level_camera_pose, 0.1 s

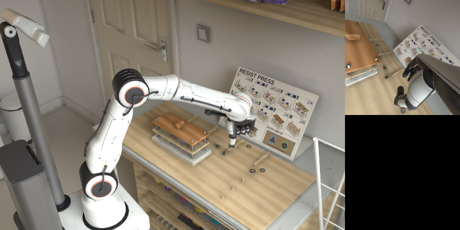R 199 1055 1355, -4 100 1, 29 0 96, 21, tips 24 36 155, 24 94 157, 9 62 106, -14 58 94, -30 56 85. Base. Camera 1185, -3 56 83, 100 5 0
R550764589496600501529500596021t500500500i500500500m500500500r500500500l500500500 B500500500

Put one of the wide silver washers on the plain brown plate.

R555766586497600501533500594018t500502500m501500500r500500499
